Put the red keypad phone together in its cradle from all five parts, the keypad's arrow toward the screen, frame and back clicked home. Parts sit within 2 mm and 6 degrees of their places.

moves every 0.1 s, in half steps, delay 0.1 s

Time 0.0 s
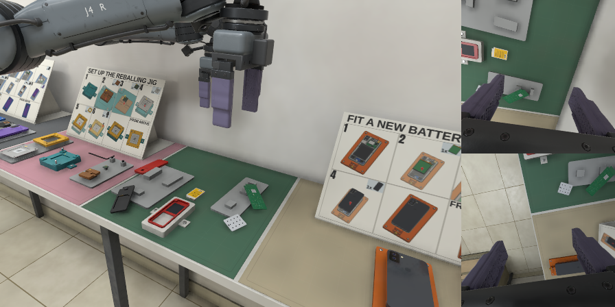C525 R504538364500600500545500589094e418511356 L489558456500600500545500589094e403511481

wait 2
Re501498489
hold
Re504498486
hold
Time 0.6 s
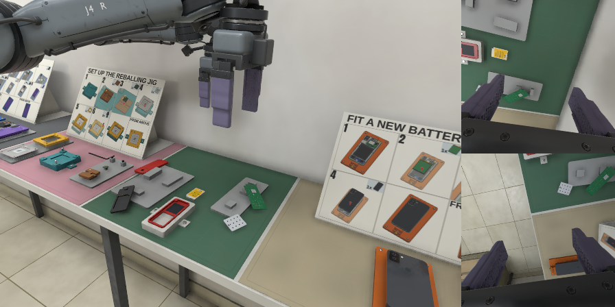C525 R504538364500600500545500589094e418511354 L489558456500600500545500589094e403511481

hold
hold
B501499502
B504494512
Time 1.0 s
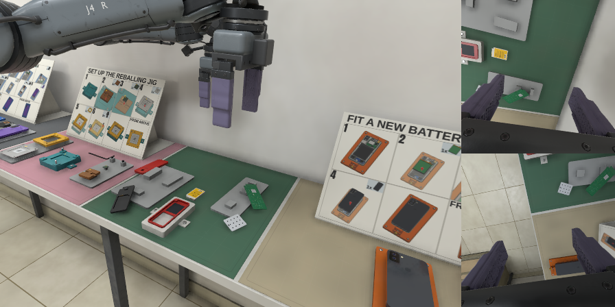C525 R504538364500600500545500589094e419511353 L489558456500600500545500589094e402511481

B509486527
B515478542
B521472554
B524468563
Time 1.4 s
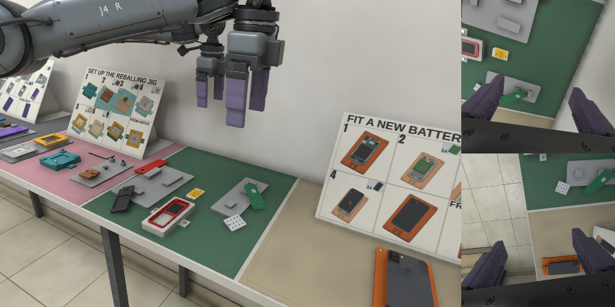C525 R511538366500600500534500594094e428511345 L485558456500600500534500594094e396511470

B526466568
B526466569
B524467565
B521471558
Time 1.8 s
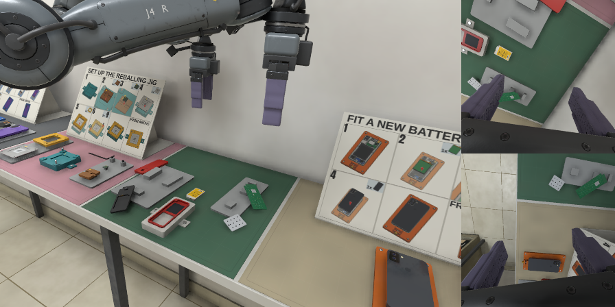C525 R523538372500600500514500599094e446511334 L479558454500600500514500599094e389511450

B518476548
B513483535
B507490520
hold
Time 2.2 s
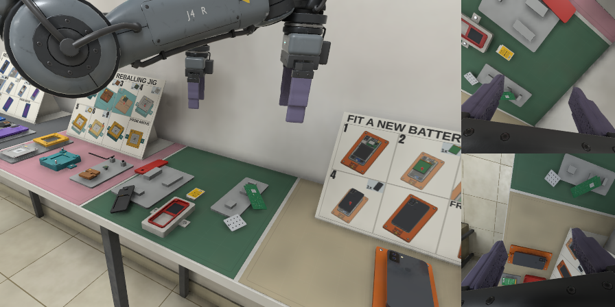C525 R529538376500600500503500600094e457511330 L476558453500600500503500600094e387511439

hold
hold
hold
hold
E505500
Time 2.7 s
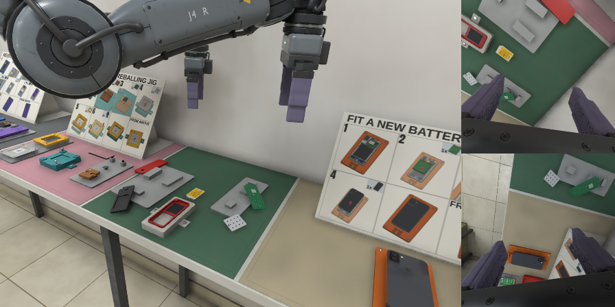C525 R529538376500600500503500600094e456511330 L476558453500600500503500600094e387511439

E523500
E551500
E583500
E612500
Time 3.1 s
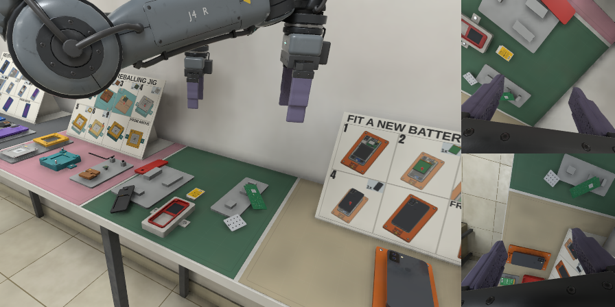C525 R529538376500600500503500600094e456511330 L476558453500600500503500600094e387511439

E635500
E650500
E655500
E651500
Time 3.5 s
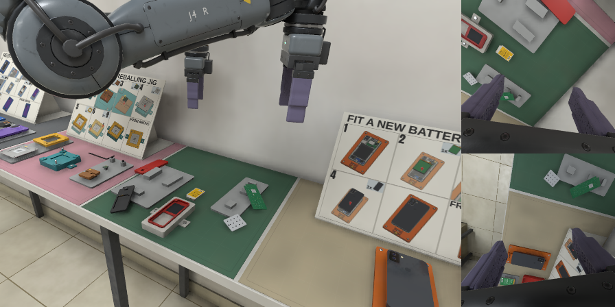C525 R529538376500600500503500600094e456511330 L476558453500600500503500600094e387511439

E637500
E615500
E585500
E551500
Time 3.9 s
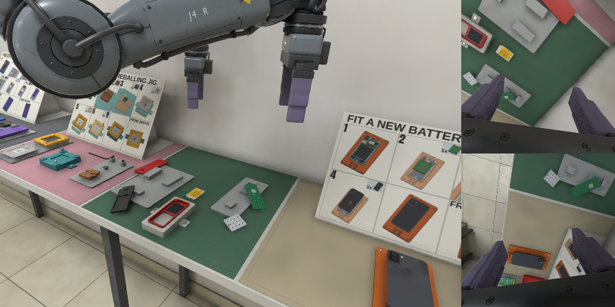C525 R529538376500600500503500600094e456511330 L476558453500600500503500600094e387511439

hold
hold
hold
hold
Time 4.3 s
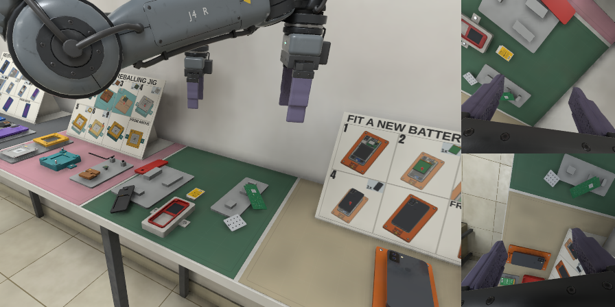C525 R529538376500600500503500600094e456511330 L476558453500600500503500600094e387511439

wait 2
R499508492 L505506492500504500466
R498518479500502500500 L513512478501508502500
R499534460500506500500 L523522459503516503500
R499548442500508500500 L533532442505524502500
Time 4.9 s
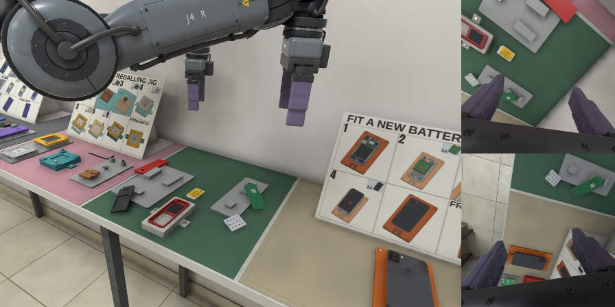C525 R528540374500600500504500600094e455511329 L477559451499600500506500600094e388511440

R498560428500510500500 L540542427504530505500
R497566420500512500500 L547548417505534507500
R497570415500512500500 L550548414505536507500
R497570415500512500500 L550548414503534507500
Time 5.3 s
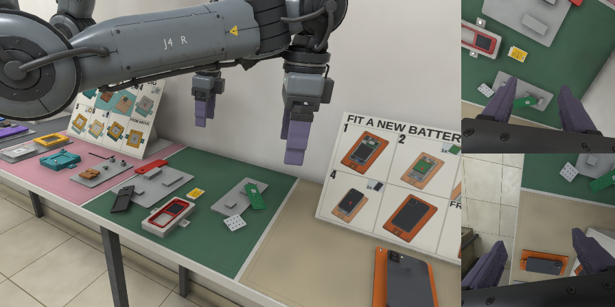C525 R528552359500600500511500599094e448515323 L485568436496600505528496596060e399515451

R495572416500512500500 L549548410503534507500
R498570417499512498500 L549548410503536507500
R497562424497510499500 L550548412501536508500
R497552437498508501500 L550548414501534508500
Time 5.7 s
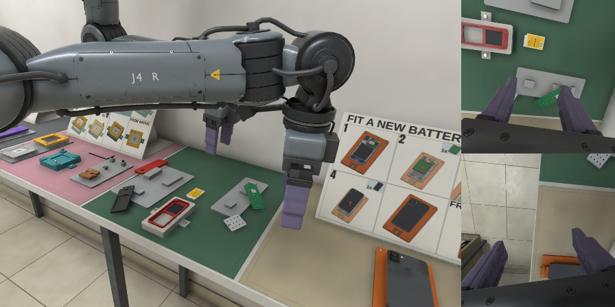C525 R527570338500600500521500598094e439518318 L497580414492599511556495583060e423519446

R498538456500506500500 L549548415501534508500
R499522475500504500500 L544550421501532508500
R499510487 L535554435500526506500
L527556453500518504500
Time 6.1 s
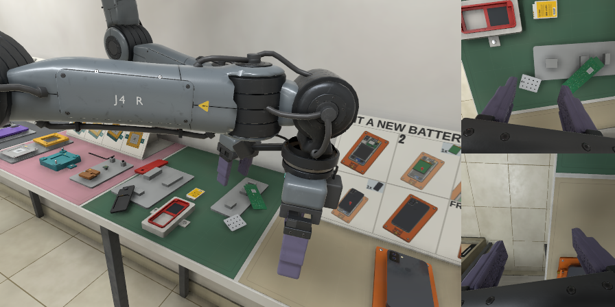C525 R526577330499600500525500597094e437518318 L507591396488598515574499567060e441518435

L514554475501510502500
L506548489500504500500
L501536497
L500522500
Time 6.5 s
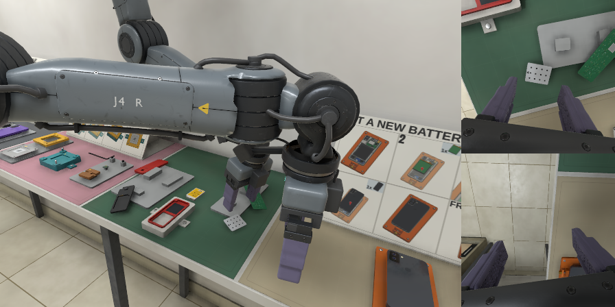C525 R526577330500600500525500597094e437518318 L510603391487598517579500561060e448516430

R500500500 L500512500
L500504500
hold
hold
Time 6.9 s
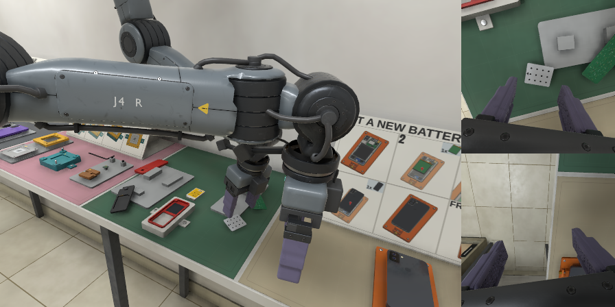C525 R526577330500600500525500597094e437518318 L510605391488598516579500562060e448516429

L498522505501502502500
L495544510
L494548511
L493544509
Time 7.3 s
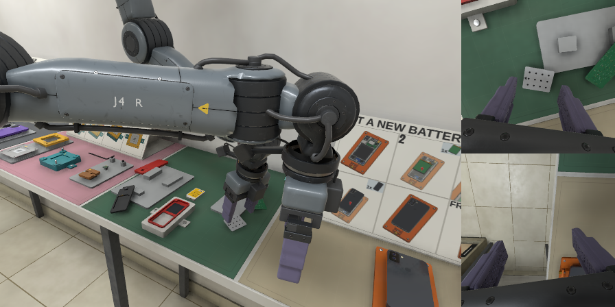C525 R526577330500600500525500597094e437518318 L509612393487598517579500561060e451515428

L496534506
L499520503
L498508501
hold
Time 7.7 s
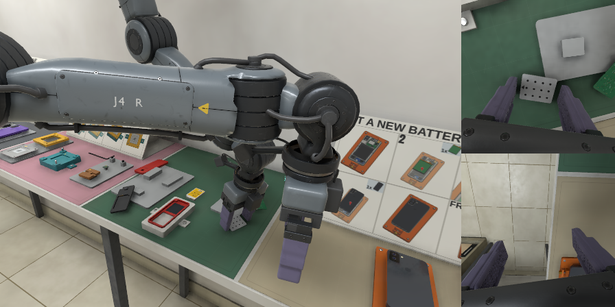C525 R526577330500600500525500597094e437518318 L508617394487598517579500561060e453514427

hold
hold
L500502500500500500485
hold
hold
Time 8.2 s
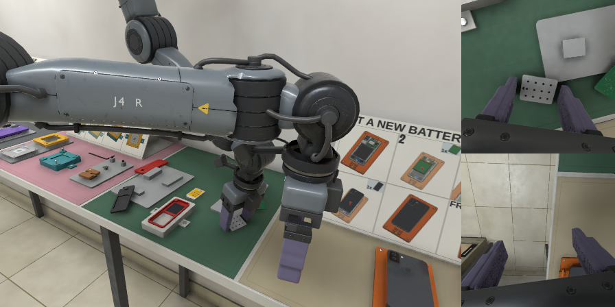C525 R526577330500600500525500597094e437518318 L508618394487598517579500561060e453514426

L500498500
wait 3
L500500500500500500496
hold
hold
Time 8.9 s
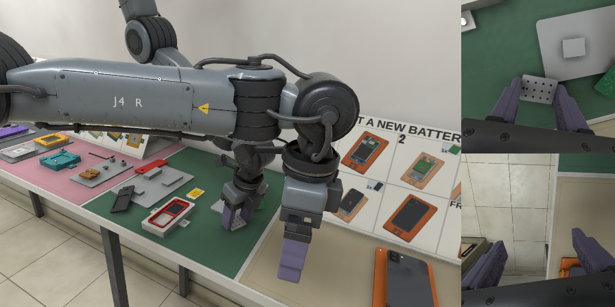C525 R526577330500600500525500597094e437518318 L508617394487598517579500561047e452514427

L500486500
L500472500
L494458500498508501500
L489448500496520501500
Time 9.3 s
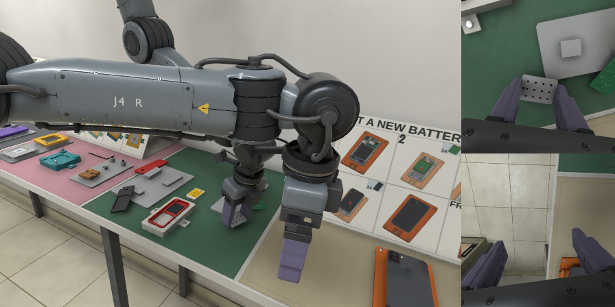C525 R526577330499600500525500597094e437518318 L508612394488598516581500559047e449516430

L476454499493538505500
L467466498488554507500
L458482497486570508500
L452496499483578506500
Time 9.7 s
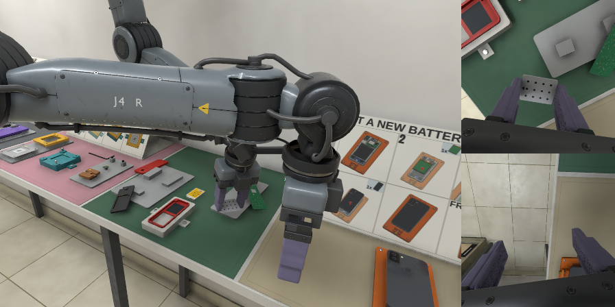C525 R526577330499600500525500597094e437518318 L501604393490599513597507523047e440518437

L450500498483582506500
L451500495484582504500
L453502495486582503500
L452502497486582503500
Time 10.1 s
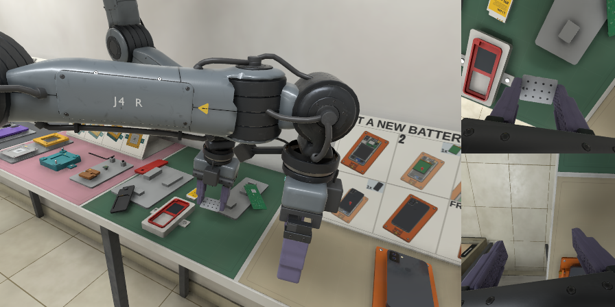C525 R526577330499600500525500597094e437518318 L490604392493599507591509460047e434519445

L452500497485582501500
L451500495487582499500
L451500495489582498500e502492551
L452500497489582498500e511488550
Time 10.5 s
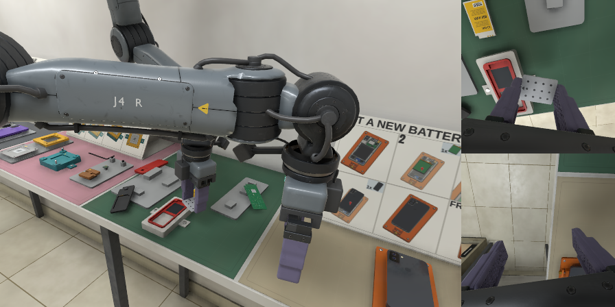C525 R526577330499600500525500597094e437518318 L480604392496600501550503413047e433518455

L451502495488582496500e523484553
L454500496489582494500e530482555
L454500496491580493500
L455504496491576493500
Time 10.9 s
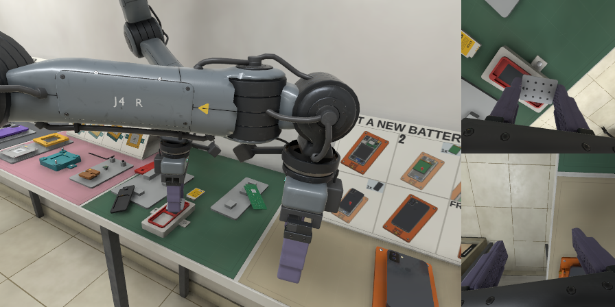C525 R526577330500600500525500597094e437518318 L470604391499600495496495400047e438515464

L464508497493562494500
L472514500496544495500
L485516499497526497500
L494518500497512499500
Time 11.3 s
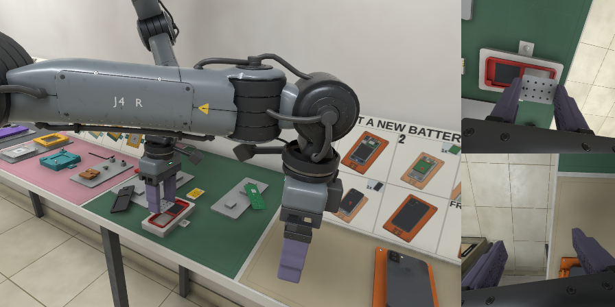C525 R526577330499600500525500597094e437518318 L463607391501600491454492411047e446511471

L498514501
L499510498
hold
hold
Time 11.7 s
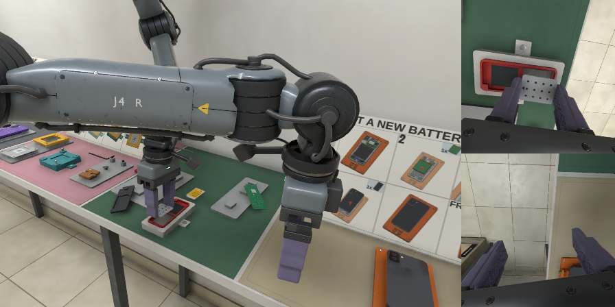C525 R526577330500600500525500597094e437518318 L462609391501600491453492412047e446511470

hold
L504512500500498500500
L507522502502496499500
L506520500
L502514499
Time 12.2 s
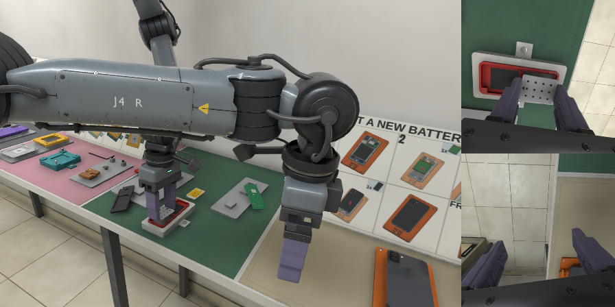C525 R526577330500600500525500597094e437518318 L463612391501600491454493411047e447511469

L500510500
L498510501
L499506503
L500502504
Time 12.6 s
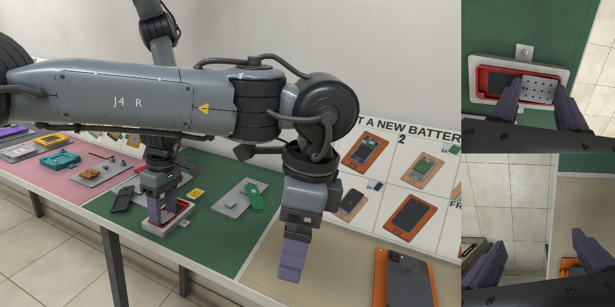C525 R526577330500600500525500597094e437518318 L463614391501600491454493411047e447512468

L500502504501500504500
L500504504504500509500
L501502502505500507500
hold
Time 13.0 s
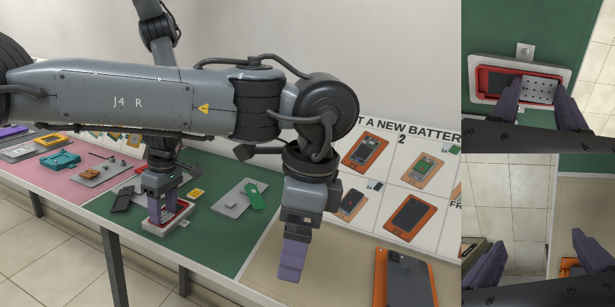C525 R526577329500600500525500597094e437518318 L463615391497600493455492411047e447512466

hold
L500502500500500500514
L500502500500500500508
hold
hold
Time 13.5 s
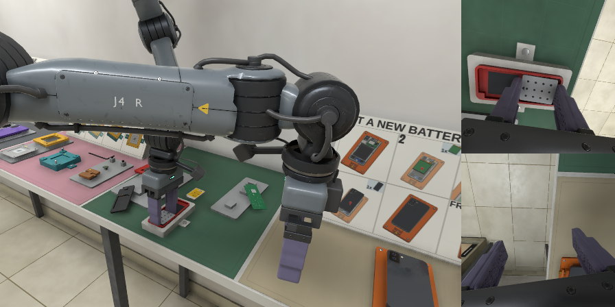C525 R526577330500600500525500597094e437518318 L463615391497600493455492411047e447512466

hold
hold
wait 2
L500494500
L503488501
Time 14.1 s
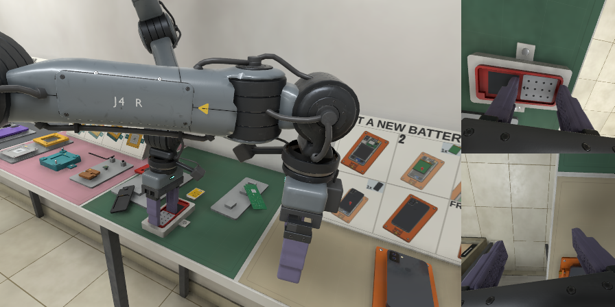C525 R526577330499600500525500597094e437518318 L463614391497600493455492411055e447512466

L508480505501492502500
L516474509503482503500
L530476516504466505500e478506500
L545484523507450506500
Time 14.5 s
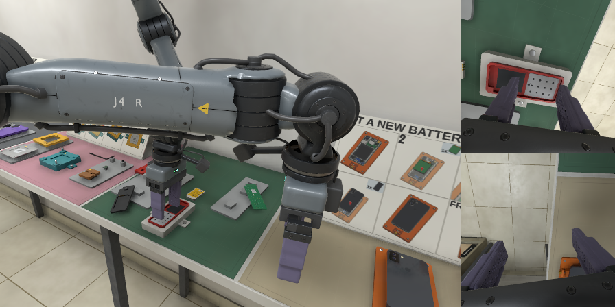C525 R526577330500600500525500597094e437518318 L467609393496600494468493406055e445512467

L557492532509436507500
L567496534509428507500
L568500536511426506500
L566500537513426506500
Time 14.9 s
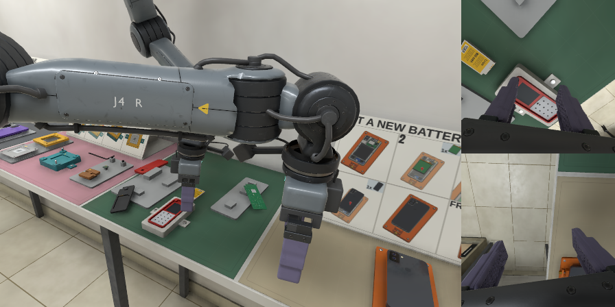C525 R526577330500600500525500597094e437518318 L481608401492600498520500402055e442515462

L568500536513426506500
L570500537513426506500e508508458
L570500537514426503500
L568500536516426502500
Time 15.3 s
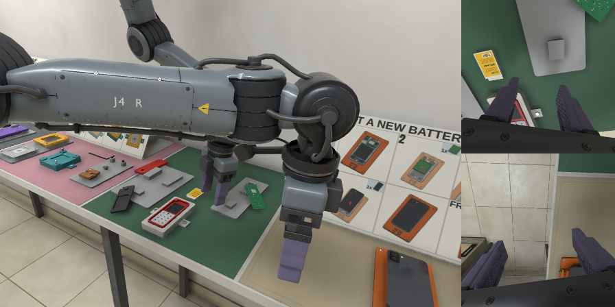C525 R526577330500600500525500597094e437518318 L496608408488599502570510429055e444516453

L570498537518426502500
L568500536517426500500
L568500536517428500500
L566500537519430499500
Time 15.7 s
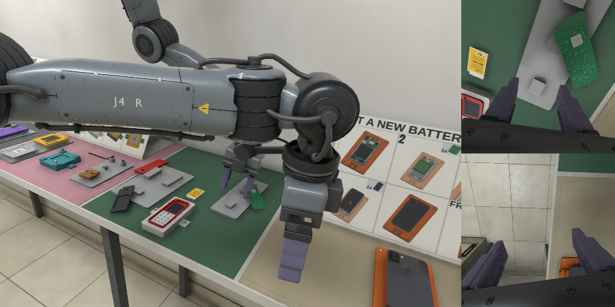C525 R526577330500600500525500597094e437518318 L511608416484598507596517480055e452515447

L562498534518434497500
L551500527514444497500
L536500521510462498500
L524500512508478499500
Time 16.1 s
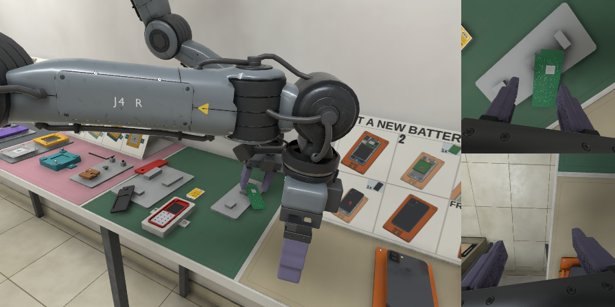C525 R526577330500600500525500597094e437518318 L522608422481598510596516523055e461512443

L510500505504490499500
L503500501
hold
hold
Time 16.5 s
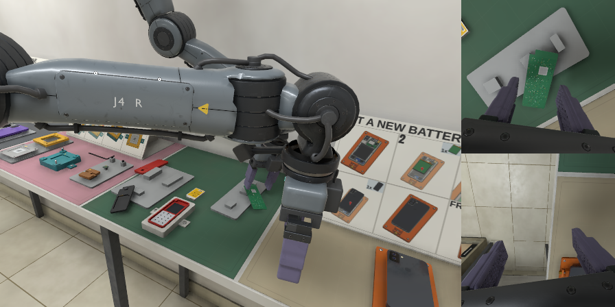C525 R526577330499600500525500597094e437518318 L524608423481598511595515527055e462511443

L499514503501500502500
L494528507
L493530505
L493528505
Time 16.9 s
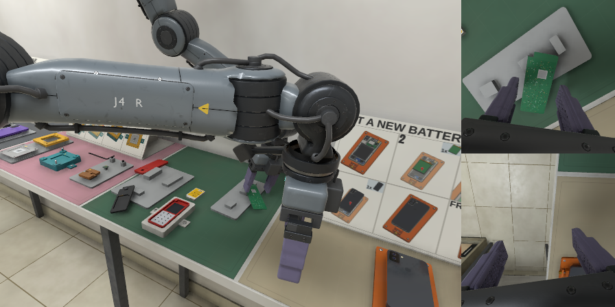C525 R526577330500600500525500597094e437518318 L523612424480597511595516528055e464510442

L496522501502500499500
L498514501
L500506500500500500500
hold
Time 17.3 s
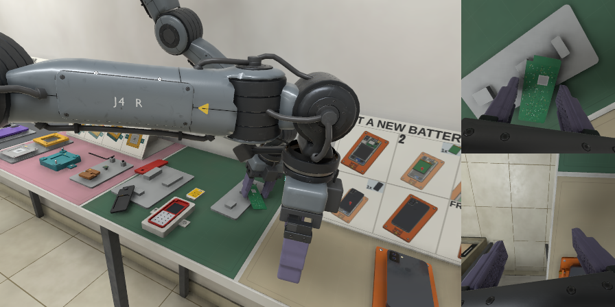C525 R526577330500600500525500597094e437518318 L522616424480597512595516528055e466509441

hold
hold
L497500499500500500484
hold
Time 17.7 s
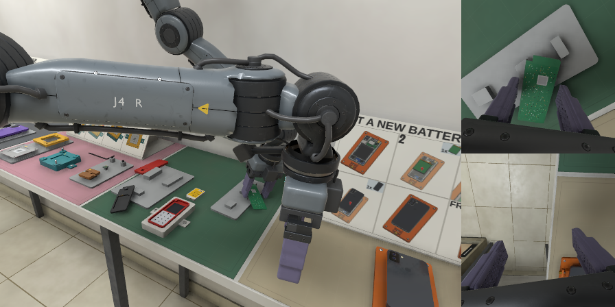C525 R526577330500600500525500597094e437518318 L523616424480597512595516528055e467509441

L500500500
hold
hold
hold
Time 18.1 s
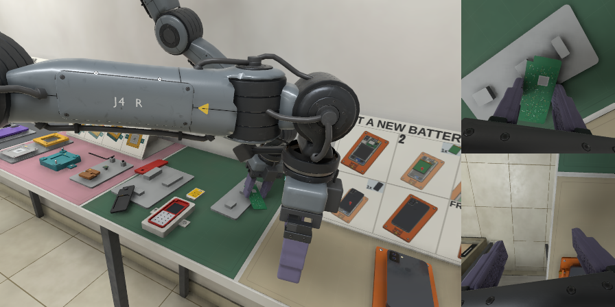C525 R526577330500600500525500597094e437518318 L522616424480597512595516528042e467509441

hold
L500500500500500500495
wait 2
L500492500
L499480498
L490470495498504501500
L477466492497508499500
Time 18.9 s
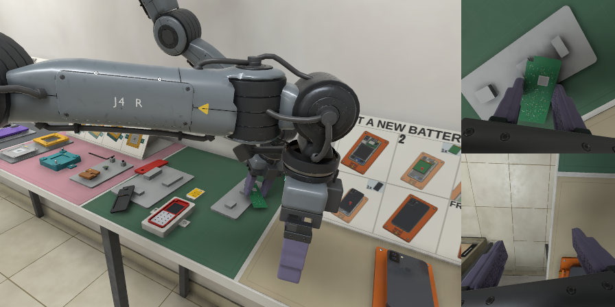C525 R526577330500600500525500597094e437518318 L522613424480597511595516527042e463511443

L457470482496516495500
L438480472493524494500
L420490464493530494500
L413498458493532492500
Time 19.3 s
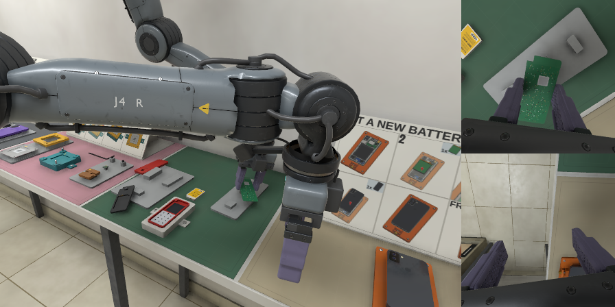C525 R526577330499600500525500597094e437518318 L514608420485598510598513516042e450516446

L410502455492534490500
L408502456492536490500
L408502456495536491500
L410502455496536491500
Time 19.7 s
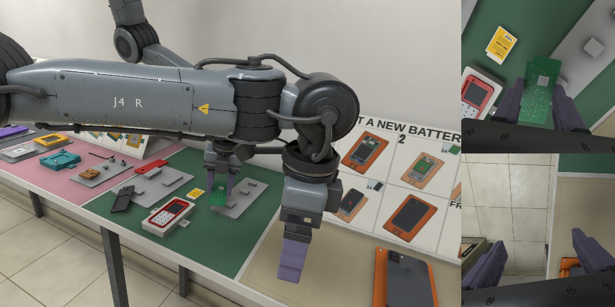C525 R526577330499600500525500597094e437518318 L492607410496600508599505486042e432517458

L413502457496534489500
L418502461496532491500
L432508468497528493500
L450514476498520494500
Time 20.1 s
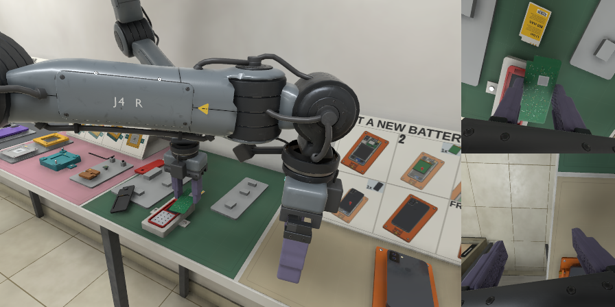C525 R526577330499600500525500597094e437518318 L473608401505600505592497461042e431514469

L472516487499510496500
L489516494499504498500
L497514499500502500500
L500510500
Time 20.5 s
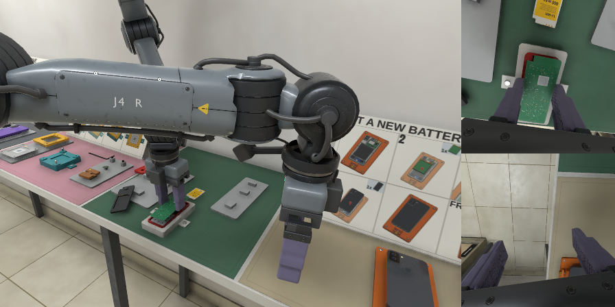C525 R526577330500600500525500597094e437518318 L467611399508600504589495455042e434514469

hold
hold
hold
L499502498
L499504496498500501500e492502495
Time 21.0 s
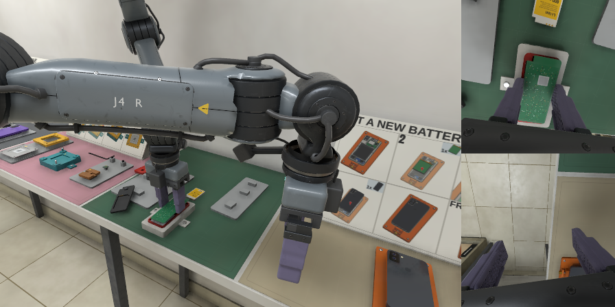C525 R526577330500600500525500597094e437518318 L467612399508600504589495455042e434514469

L501504497
L499504498
L497504499
L495502498
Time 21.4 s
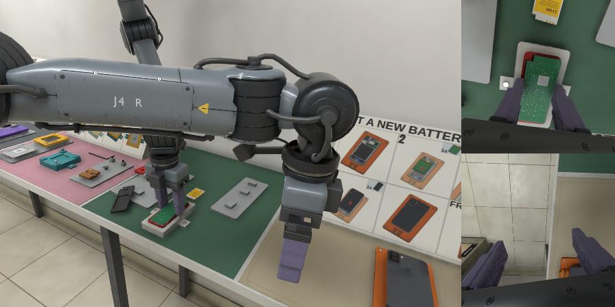C525 R526577330500600500525500597094e437518318 L467613398507600503589495455042e433514468

L495502498502500506500
L497502499505500509500
L499500498503500507500
L500500500
